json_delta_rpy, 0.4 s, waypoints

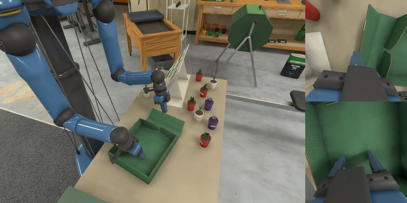R 451 -105 819, 1 34 -94, 100 -3 0, 70. L 451 188 869, 21 0 -98, -3 -100 -1, 0. Base. Camera 791 -466 1573, -41 64 -65, 85 52 -3

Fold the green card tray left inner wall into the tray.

{"right": {"position": {"x": 0.0, "y": 0.0, "z": -10.9}, "rotation": {"roll": 0.2, "pitch": 0.0, "yaw": 0.0}}, "left": {"position": {"x": 3.0, "y": 22.9, "z": -50.9}, "rotation": {"roll": -0.6, "pitch": 1.7, "yaw": 0.1}}, "base": {"forward": 0.0, "left": -0.2, "turn_left": 0.0}}
